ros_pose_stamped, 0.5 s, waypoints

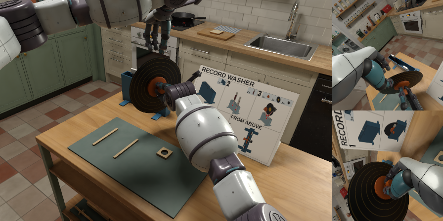R 848 298 218, 34 94 0, 40 -14 -91, 7, tips 21 41 152, 30 71 154, 5 65 154. L 861 330 379, 0 0 -100, -34 -94 0, 31, tips 22 -32 153, 30 -84 155, 6 -83 154. Base. Camera 138 -236 698, 68 48 -55, 60 -80 5
right_pose: {position: {x: 0.8476, y: 0.2976, z: 0.2184}, orientation: {x: -0.707, y: -0.031, z: -0.269, w: 0.654}}
right_gripper: {position: 0.0072}
right_thumb: {thumb_x: 0.0207, thumb_y: 0.0405, thumb_z: 0.1524}
right_index: {index_x: 0.0300, index_y: 0.0709, index_z: 0.1539}
right_middle: {middle_x: 0.0050, middle_y: 0.0653, middle_z: 0.1540}
left_pose: {position: {x: 0.8610, y: 0.3295, z: 0.3787}, orientation: {x: 0.985, y: -0.174, z: 0.000, w: 0.002}}
left_gripper: {position: 0.0313}
left_thumb: {thumb_x: 0.0217, thumb_y: -0.0320, thumb_z: 0.1531}
left_index: {index_x: 0.0303, index_y: -0.0838, index_z: 0.1545}
left_middle: {middle_x: 0.0057, middle_y: -0.0835, middle_z: 0.1543}
base: {forward: 0.0000, left: 0.0000, turn_left: 0.000}

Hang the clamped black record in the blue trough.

right_pose: {position: {x: 0.8464, y: 0.2974, z: 0.2183}, orientation: {x: -0.707, y: -0.033, z: -0.267, w: 0.653}}
right_gripper: {position: 0.0000}
right_thumb: {thumb_x: 0.0249, thumb_y: 0.0695, thumb_z: 0.1410}
right_index: {index_x: 0.0290, index_y: 0.0505, index_z: 0.1452}
right_middle: {middle_x: 0.0061, middle_y: 0.0574, middle_z: 0.1504}
left_pose: {position: {x: 0.8589, y: 0.3304, z: 0.3299}, orientation: {x: 0.982, y: -0.190, z: -0.006, w: 0.023}}
left_gripper: {position: 0.0154}
left_thumb: {thumb_x: 0.0218, thumb_y: -0.0395, thumb_z: 0.1531}
left_index: {index_x: 0.0303, index_y: -0.0741, index_z: 0.1545}
left_middle: {middle_x: 0.0057, middle_y: -0.0738, middle_z: 0.1543}
base: {forward: -0.0001, left: 0.0000, turn_left: 0.000}
